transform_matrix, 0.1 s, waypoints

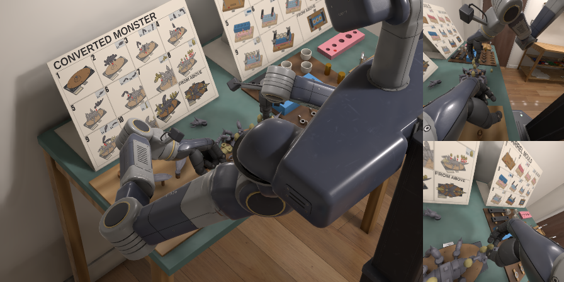R 449 -181 79, 1 0 -100, 69 -72 0, 12, tips 15 33 125, 24 60 125, 6 60 125, -10 40 66, -21 39 59. L 367 53 79, -69 -17 -70, -23 97 0, 13, tips 15 -27 125, 15 -67 126, 7 -44 74, -10 -40 66, -21 -39 60. Base. Camera -402 787 1345, 50 -46 -73, -66 -75 1
right matrix: 0.719 0.695 0.007 0.449 0.695 -0.719 0.001 -0.181 0.006 0.004 -1.000 0.079; gripper: 0.012; thumb: 0.015 0.033 0.125; index: 0.024 0.060 0.125; middle: 0.006 0.060 0.125; ring: -0.010 0.040 0.066; little: -0.021 0.039 0.059
left matrix: -0.683 -0.230 -0.693 0.367 -0.160 0.973 -0.165 0.053 0.713 -0.002 -0.702 0.079; gripper: 0.013; thumb: 0.015 -0.027 0.125; index: 0.015 -0.067 0.126; middle: 0.007 -0.044 0.074; ring: -0.010 -0.040 0.066; little: -0.021 -0.039 0.060
base: 0.000 0.000 0.000

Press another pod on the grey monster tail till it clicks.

right matrix: 0.717 0.697 0.002 0.449 0.697 -0.717 -0.006 -0.181 -0.003 0.006 -1.000 0.080; gripper: 0.000; thumb: 0.015 0.039 0.125; index: 0.024 0.056 0.125; middle: 0.006 0.057 0.125; little: -0.021 0.039 0.060
left matrix: -0.680 -0.231 -0.696 0.367 -0.164 0.973 -0.162 0.052 0.715 0.004 -0.699 0.079; index: 0.016 -0.066 0.126; little: -0.022 -0.039 0.059
base: 0.000 0.000 0.001
